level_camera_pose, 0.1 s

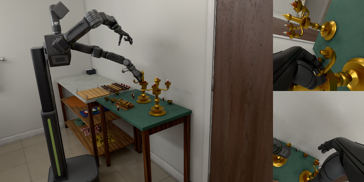R -101 143 1788, 0 100 0, 95 0 30, 81, tips 13 -11 103, 20 89 104, 5 90 105, -8 34 56, -18 33 50. L -3 489 1912, 36 89 27, -52 -5 85, 7, tips 12 -29 104, 20 -47 105, 5 -48 105, -9 -36 47, -18 -35 43. Base. Camera 695, -2 29 96, 100 6 0
R475536697500600500595500530081t500500500i500500500m500500500r500500500l500500500 L499622728536589527448495585007t500500500i500500500m500500500r500500500l500500500 B500500500

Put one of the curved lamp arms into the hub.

L499622728536589527448495585000t501493498i500503499m500504499
